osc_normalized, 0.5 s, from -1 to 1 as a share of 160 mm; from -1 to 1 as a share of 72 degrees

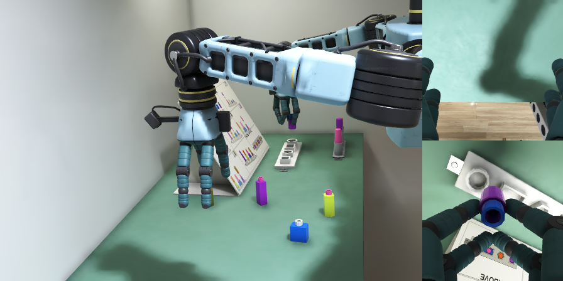R 417 -540 104, 0 2 -100, -49 87 2, 20, tips 19 -18 131, 19 18 131, -19 6 127, -19 -6 127. L 425 393 249, 0 0 -100, 0 -100 0, 112, tips 19 66 131, 19 -66 131, -19 -66 131, -19 66 131. Base. Camera 170 1223 582, 27 -92 -29, -96 -25 -8

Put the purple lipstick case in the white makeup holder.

[0.010, -0.048, -0.142, 0.002, 0.000, 0.002, 0.91, 0.000, 0.000, 0.000, 0.000, 0.000, 0.000, 0.000, 0.000, 0.000, 0.000, 0.000, 0.000, 0.000, 0.000, 0.000, 0.000, 0.000, 0.000, -1.00, 0.000, 0.000, 0.000, 0.000, 0.000, 0.000, 0.000, 0.000, 0.000, 0.000, 0.000, 0.000, 0.000, 0.000, 0.000]
